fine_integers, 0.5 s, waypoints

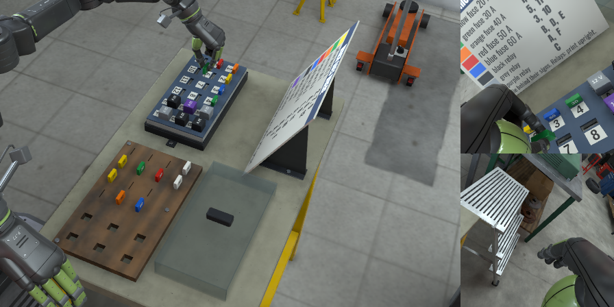R 597 -272 282, 0 0 -100, 100 0 0, 96, tips 15 -12 123, 21 106 124, 4 106 125, -13 107 122, -28 104 102. L 461 532 98, -1 0 -100, -99 -10 1, 0, tips 15 -36 124, 17 -55 126, 6 -45 62, -10 -42 56, -22 -42 51. Camera 1019 -614 1138, -26 63 -73, 89 45 7
59739,-27165,28245,-22206,-22219,41,9600,1495,-1205,12306,2111,10564,12424,395,10632,12533,-1254,10668,12163,-2815,10435,10223,46087,53204,9814,23263,-21024,-31,0,1482,-3574,12369,1677,-5459,12594,643,-4532,6238,-968,-4203,5610,-2200,-4189,5126

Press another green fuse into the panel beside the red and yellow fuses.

59736,-27174,28243,-22207,-22217,37,9600,1492,-1200,12307,2112,10562,12425,393,10631,12533,-1256,10666,12164,-2816,10434,10224,46113,57513,7693,23332,-20962,-22,0,1727,-4662,12040,1880,-4259,12079,643,-4530,6223,-1022,-4261,5600,-2153,-4148,5211
